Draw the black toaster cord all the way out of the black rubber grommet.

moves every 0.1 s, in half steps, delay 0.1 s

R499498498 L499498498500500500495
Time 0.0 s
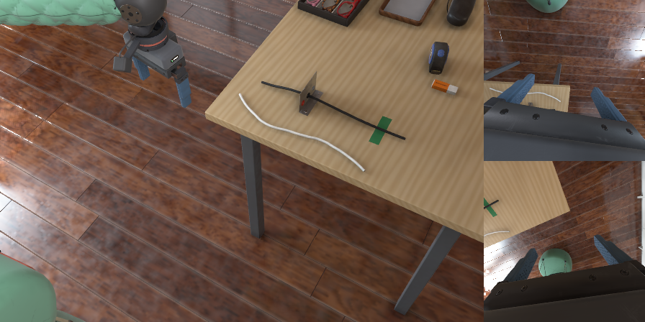C555 R605675358500600500576500434110e604637233 L446680420500600500424500565110e323644439

L512502501500490500500
L531510510500474500487
L552520518500464500500
L569528526500460500491
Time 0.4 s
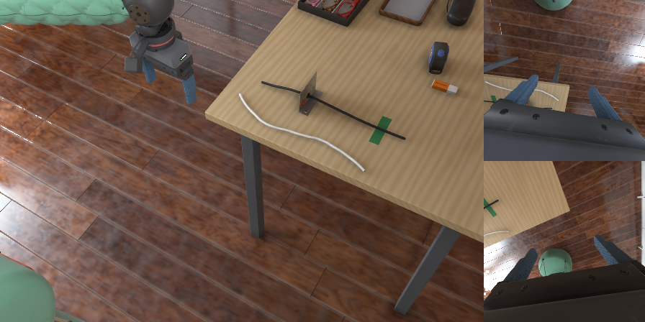C555 R605675358500600500576500434110e604637233 L452682422500600500415500553097e329644441

L579530530500460500500
L582528531502460499492e587500527
L582528531502460499500e588500524
L584526530502458499491e591504522
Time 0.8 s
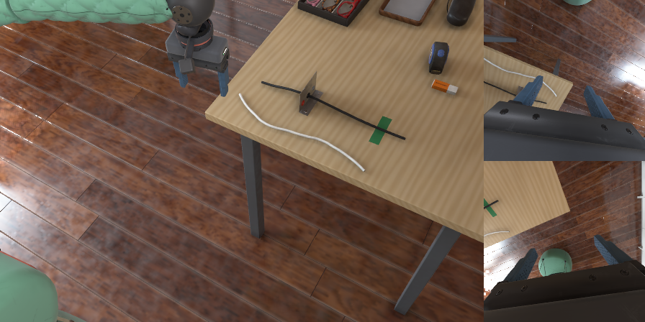C555 R605675359500600500576500435110e604637233 L469689429499600500404499526080e345644446

L587528531502458499500e591508520
L584526530501460497491e591510516
R497496499 L585526532501460497500e592510513
L585526532502458499492e591512511
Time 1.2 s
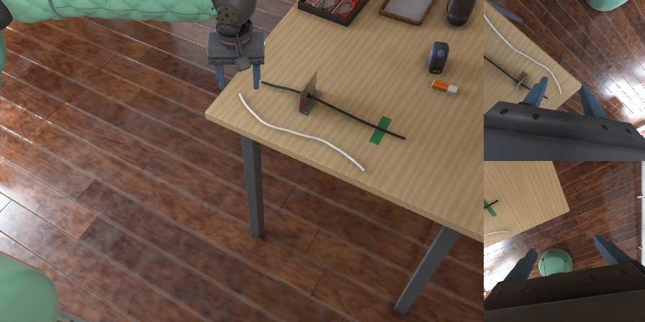C555 R605675358500600500576500435110e604637233 L487695435500600500400500496062e362645450

L583526533502460499500e594512508
L585526532501460497491e590512505
L585528532501460497500e591516503
L580528532502460499500e588516500
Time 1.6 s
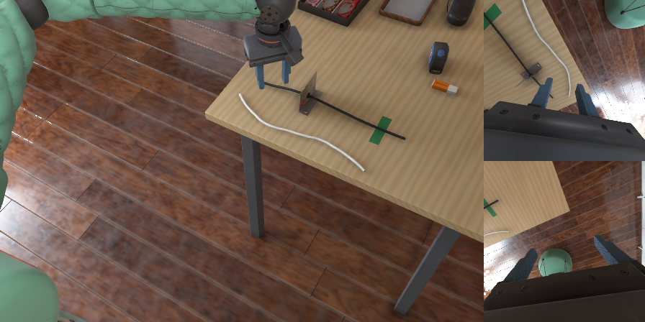C555 R605675358500600500576500435110e604637233 L505701442500600500405500468045e379646451

L583532533502458499500e595516496
L583534533502458499500
L579536530501460497500
L578542531501458497500
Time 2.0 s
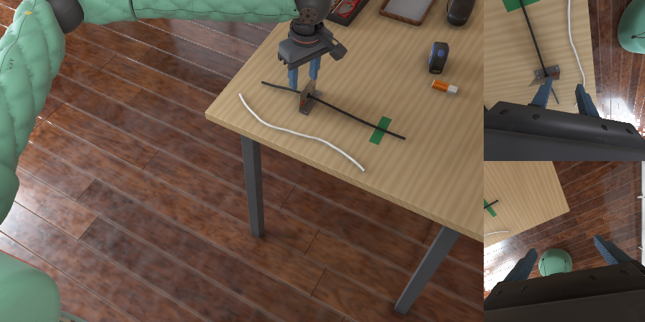C555 R605675358500600500576500435110e604637233 L523709449499600500419499441045e396649450

L565548528502458499500
L551552521502460499500
L533550514501464497500e550530490
L518546510501466497500e536526492
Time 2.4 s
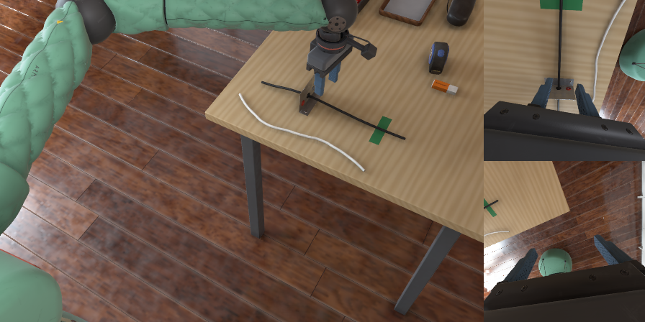C555 R605675358500600500576500435110e604637233 L534720454499600500439499421045e407655448

L506528504501476497500
L500512500500488500500
hold
L497496499
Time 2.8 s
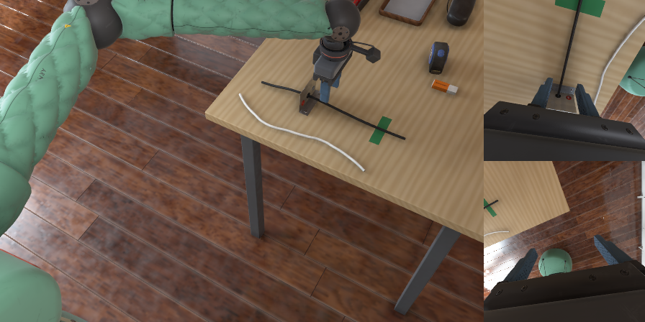C555 R605675358500600500576500434110e604637233 L536724454500600500448500414045e409656448

hold
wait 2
L496494500
hold
L496496500
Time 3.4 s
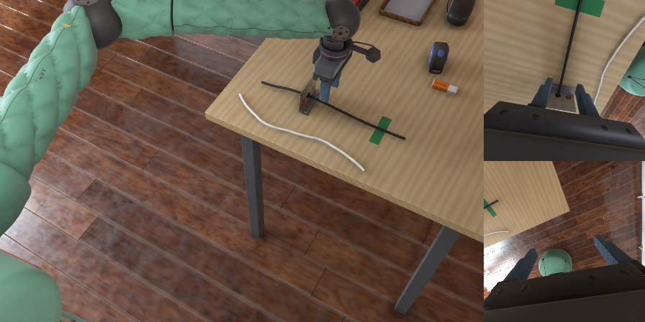C555 R605675358500600500576500435110e604637233 L535724454500600500448500414045e409656448

hold
hold
L498512501500500500493
L498526501500500500483
L499540503
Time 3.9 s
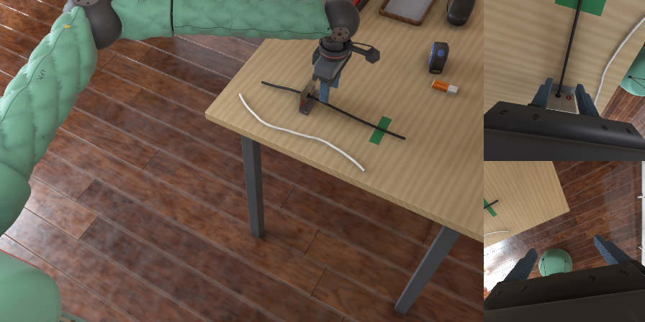C555 R605675358500600500576500435110e604637233 L535726454499600500448500414043e409656448

L499542503501500497494
L498536501
L496528502
L498520501
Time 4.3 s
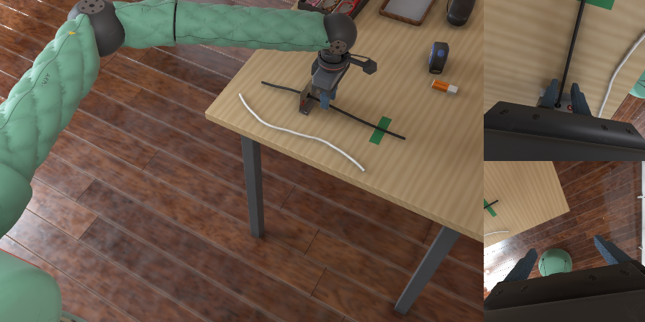C555 R605675358500600500576500435110e604637233 L535735455500600500448500414026e409662448

L498516501e515510495
L497508499e520510495
Le514506496
hold
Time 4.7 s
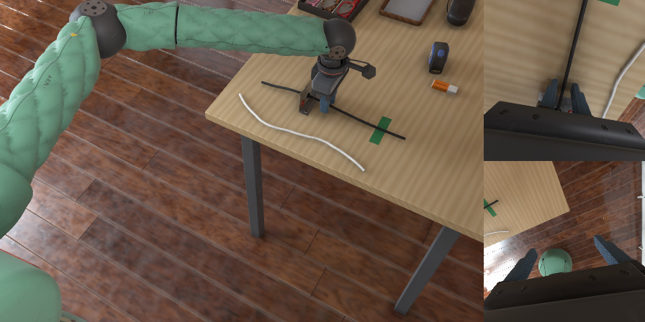C555 R605675358500600500576500435110e604637233 L535737455500600500448500414026e409663447

L498496501500500500474
hold
hold
hold
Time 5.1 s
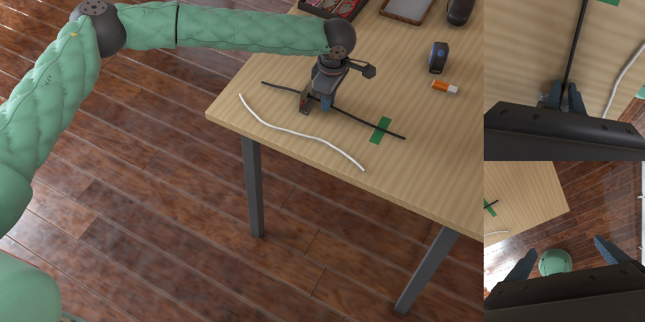C555 R605675358500600500576500435110e604637233 L535737455500600500448500414006e410662447

hold
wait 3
L509498491
L525498482
L539496474
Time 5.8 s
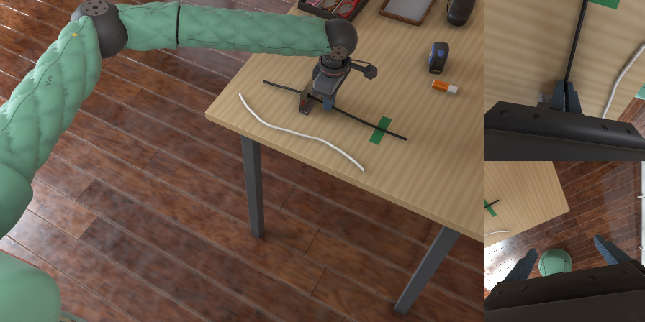C555 R605675358500600500576500434110e604637233 L537737454500600500448500414006e410662447

L549496467
L564498458
L576498450e591510468
L583498447e601512461
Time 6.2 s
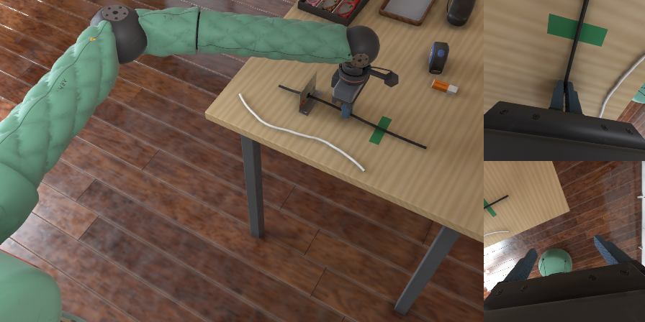C555 R605675358500600500576500435110e604637233 L551737445500600500448500415006e425664443

R497496499 L582496448e597512458
L578498449e594516455
L571502453e589516455
L560500462e573514458
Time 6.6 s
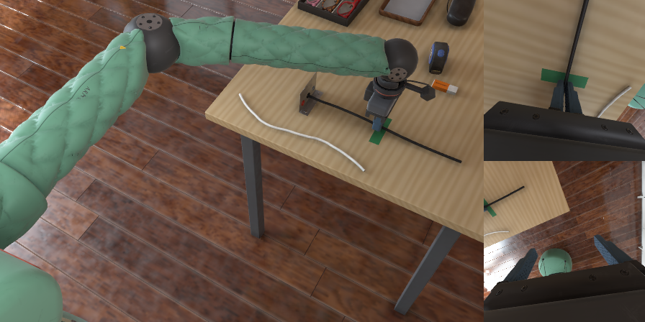C555 R605675358500600500576500435110e604637233 L568738435500600500448500414006e442664435

L544500471e559514465
L532498479
L523500483
L512496492
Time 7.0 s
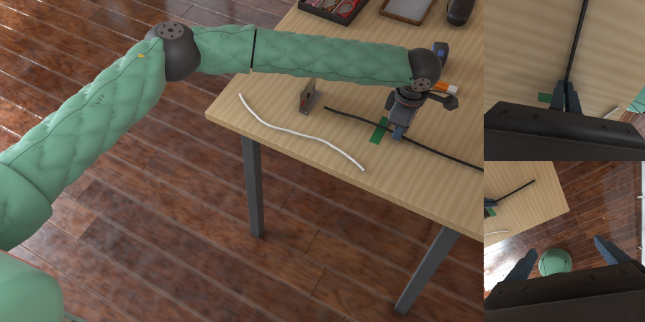C555 R605675358500600500576500434110e604637233 L576738430500600500448500414006e450665431

L503496497
hold
hold
L497496499498500501520
hold
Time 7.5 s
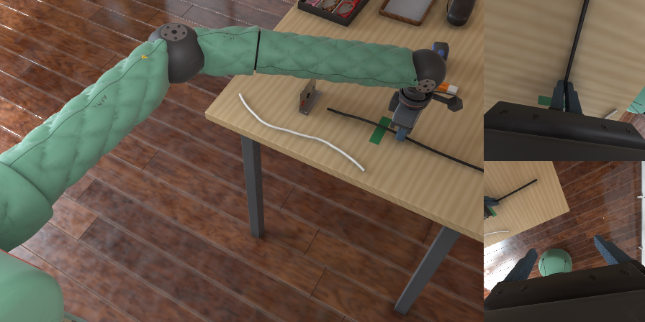C555 R605675358500600500576500435110e604637233 L577738430500600500448500415006e450665430

hold
hold
L497488499502500499505
L497474499
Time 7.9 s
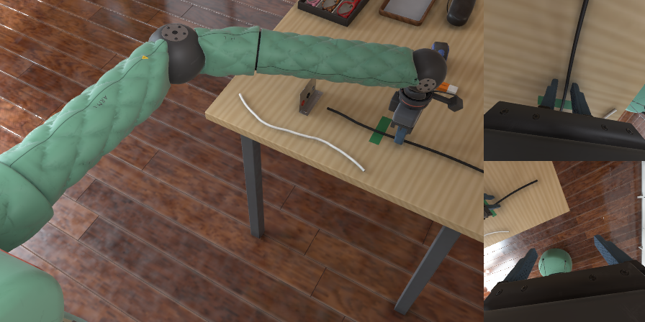C555 R605675358500600500576500435110e604637233 L577738429500600499448499414031e450665430

L497456499500500500507
L497442499
L498430501500500500510e512476492
L498420501e512466492
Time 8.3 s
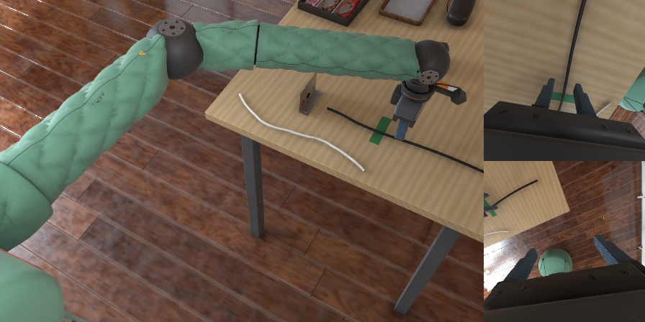C555 R605675358500600500576500435110e604637233 L577729429500600500448500415047e450660431

L497420499e514468492
L498422501e513470490
L497436499
L496452500
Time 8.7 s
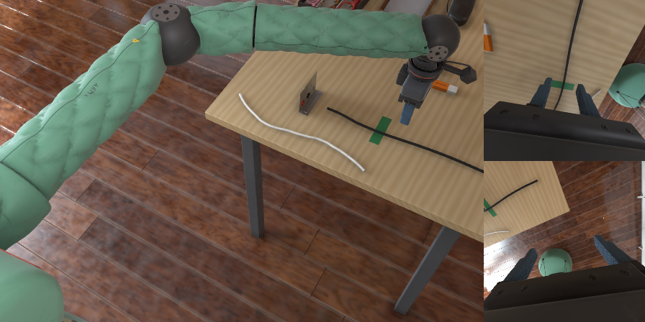C555 R605675358500600500576500435110e604637233 L577714430500600500448500414048e449652431

L498464501500500500503
L498482501
L497492499
hold
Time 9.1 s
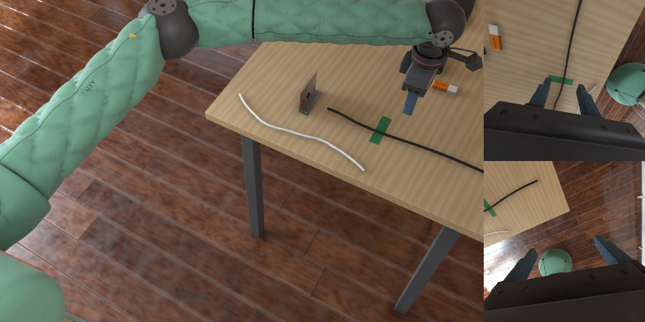C555 R605675358500600500576500435110e604637233 L577708430500600500448500414051e449650431

hold
hold
hold
hold
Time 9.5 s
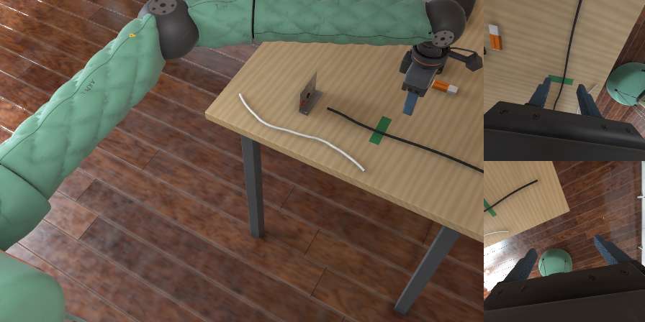C555 R605675358500600500576500435110e604637233 L577708430500600500448500414051e449650431

hold
hold
hold
hold
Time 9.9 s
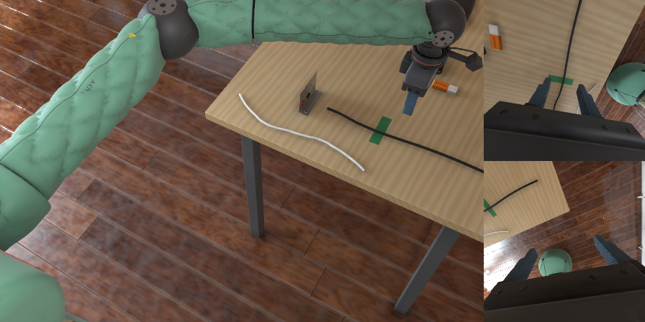C555 R605675358500600500576500435110e604637233 L577708430500600500448500414051e449650431

done
